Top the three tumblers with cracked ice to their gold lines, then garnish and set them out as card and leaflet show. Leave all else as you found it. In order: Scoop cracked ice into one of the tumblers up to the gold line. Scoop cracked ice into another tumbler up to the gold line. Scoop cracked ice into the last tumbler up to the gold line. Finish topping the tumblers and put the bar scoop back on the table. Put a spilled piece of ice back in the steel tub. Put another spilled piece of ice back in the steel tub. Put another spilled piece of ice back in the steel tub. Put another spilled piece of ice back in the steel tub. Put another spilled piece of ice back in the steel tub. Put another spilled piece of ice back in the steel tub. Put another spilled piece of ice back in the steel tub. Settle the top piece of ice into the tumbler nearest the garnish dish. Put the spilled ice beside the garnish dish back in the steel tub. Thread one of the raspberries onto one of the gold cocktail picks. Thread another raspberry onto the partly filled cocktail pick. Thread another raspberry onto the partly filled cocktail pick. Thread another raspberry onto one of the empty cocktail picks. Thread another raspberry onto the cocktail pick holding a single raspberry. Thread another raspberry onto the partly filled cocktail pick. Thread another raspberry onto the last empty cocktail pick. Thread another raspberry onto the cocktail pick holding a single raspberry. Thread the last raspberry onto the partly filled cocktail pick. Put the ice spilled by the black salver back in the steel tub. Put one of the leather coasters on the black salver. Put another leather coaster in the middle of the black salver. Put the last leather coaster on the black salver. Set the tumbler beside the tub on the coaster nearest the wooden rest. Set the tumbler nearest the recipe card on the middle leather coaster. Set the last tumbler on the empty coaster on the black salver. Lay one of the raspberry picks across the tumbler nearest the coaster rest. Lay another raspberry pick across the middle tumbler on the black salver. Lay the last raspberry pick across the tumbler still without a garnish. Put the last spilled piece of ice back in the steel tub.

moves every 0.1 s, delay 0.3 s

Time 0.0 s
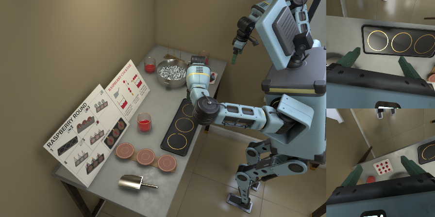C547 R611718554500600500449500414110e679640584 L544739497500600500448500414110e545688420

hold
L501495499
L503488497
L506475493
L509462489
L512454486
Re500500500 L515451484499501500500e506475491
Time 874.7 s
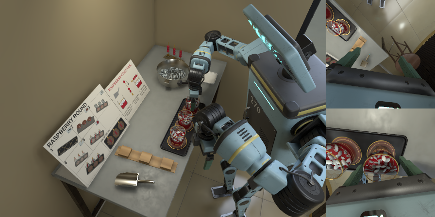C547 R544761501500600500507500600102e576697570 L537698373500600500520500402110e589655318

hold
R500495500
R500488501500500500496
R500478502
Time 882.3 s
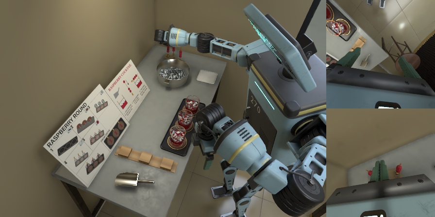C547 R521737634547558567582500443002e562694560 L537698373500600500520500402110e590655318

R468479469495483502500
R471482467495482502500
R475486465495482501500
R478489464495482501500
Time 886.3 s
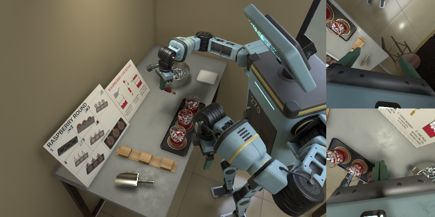C547 R499731499489599494450500587002e558690557 L537698373500600500520500402110e589655318

R510505481503482496500
R510504481504482496500
R510504482505483497500
R510504482505483497500
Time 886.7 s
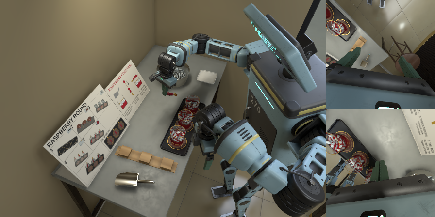C547 R504733490497600497428500570002e553690551 L537699373500600500520500402110e590655318

R510503482505482497500
R509503483505482498500
R509504483505483498500e490492485
R510504483505483498500e490487485
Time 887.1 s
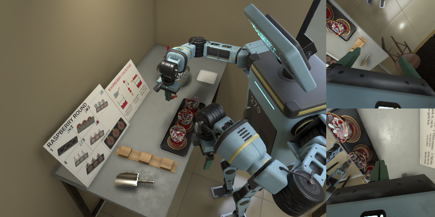C547 R508735482502600505412500548002e548691544 L537698373500600500520500402110e589655318

R509503483505482499500e491486485
R509503484505482499500e491488484
R509503484505483499500e492490483
R509503485505483500500e492488482
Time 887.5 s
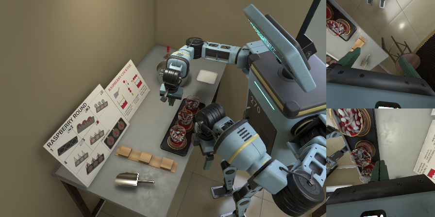C547 R512737474502599513402499522002e543688537 L537698373500600500520500402110e589655318

R509502485506483500500e493489482
R509504484506483500500e493494481
R508503484505482501500e494489481
R509503485505482501500e495487481
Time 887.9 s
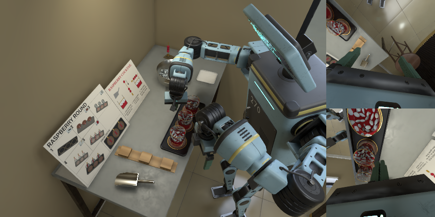C547 R516738467498598521400499495002e540683530 L537698373500600500520500402110e589655318

R509503485505483502500
R508503485505483502500
R508503485505482502500
R508503484505482502500
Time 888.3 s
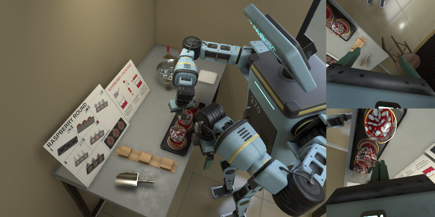C547 R520739460491596527404499471002e537678521 L537698373500600500520500402110e590655318

R508503484505483503500e497493481
R508503485504483503500e498484480
R508502485504482504500e499486481
R508502485504482504500e499493482
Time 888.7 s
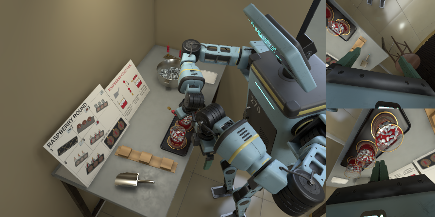C547 R524741453479593531418500443002e535677513 L537698373500600500520500402110e589655318

R508502484503483504500
R508502484503483504500
R507502485503483504500
R507502486503484504500
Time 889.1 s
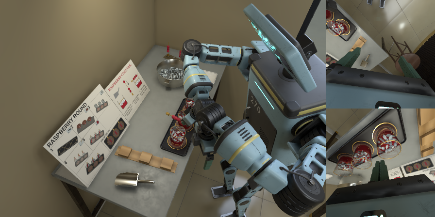C547 R528742446465589528436499423002e535672504 L537698373500600500520500402110e590655318

R506502489502488503500
R504501493501493502500
R501501497501497501500
hold
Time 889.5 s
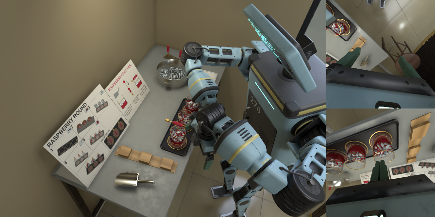C547 R531743439453586522457499410002e535672497 L537698373500600500520500402110e589655318

hold
hold
R500507500
R500514499500501501500
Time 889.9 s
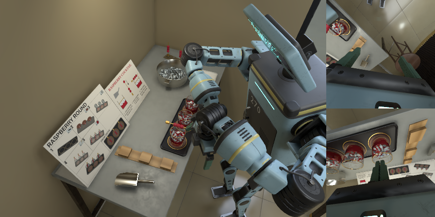C547 R532743438451585520461500408002e535671495 L537698373500600500520500402110e589655318

R500520498501501502500
R500523498
R501519499500500501500
R500513500
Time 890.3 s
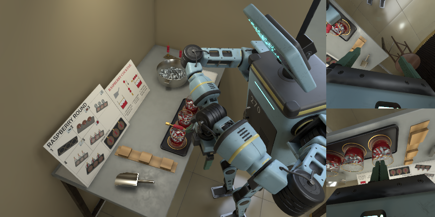C547 R532747438450584521460500408002e535673494 L537698373500600500520500402110e589655318

R500508500
R500505500
hold
hold
